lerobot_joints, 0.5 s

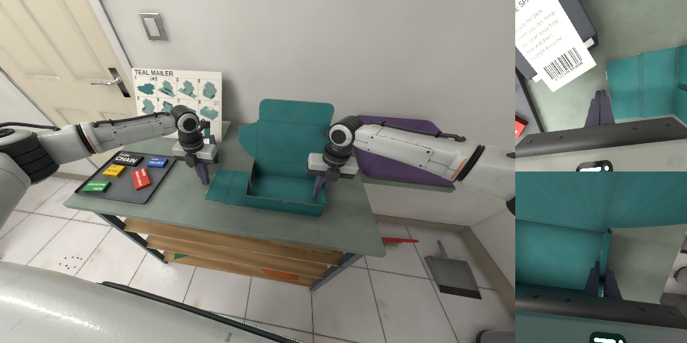R joints 85 19 -100 72 89 -78 49, 539 -102 20, 1 0 -100, 8 -100 0, 9. L joints 76 51 -87 87 81 -82 41, 505 312 13, 0 0 -100, 8 -100 0, 0. Torso joints 384. Base. Head 14 47. Camera 146 20 513, 66 16 -73, 24 -97 0
{"right_j1.pos": 85.4, "right_j2.pos": 19.4, "right_j3.pos": -99.8, "right_j4.pos": 72.5, "right_j5.pos": 88.9, "right_j6.pos": -77.7, "right_j7.pos": 48.9, "right_grip.pos": 7, "left_j1.pos": 75.5, "left_j2.pos": 51.0, "left_j3.pos": -86.6, "left_j4.pos": 86.8, "left_j5.pos": 81.2, "left_j6.pos": -81.6, "left_j7.pos": 40.5, "left_grip.pos": 0, "t1.pos": 384.0, "forward.pos": 0.0, "left.pos": 0.0, "turn_left.pos": 0.0, "pan.pos": 14.0, "tilt.pos": 47.0}

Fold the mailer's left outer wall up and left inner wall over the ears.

{"right_j1.pos": 84.6, "right_j2.pos": 19.1, "right_j3.pos": -100.1, "right_j4.pos": 71.5, "right_j5.pos": 88.8, "right_j6.pos": -77.2, "right_j7.pos": 48.4, "right_grip.pos": 5, "left_j1.pos": 75.5, "left_j2.pos": 49.3, "left_j3.pos": -86.3, "left_j4.pos": 86.5, "left_j5.pos": 81.1, "left_j6.pos": -81.9, "left_j7.pos": 41.9, "left_grip.pos": 4, "t1.pos": 383.4, "forward.pos": 0.0, "left.pos": 0.0, "turn_left.pos": 0.0, "pan.pos": 14.0, "tilt.pos": 47.0}
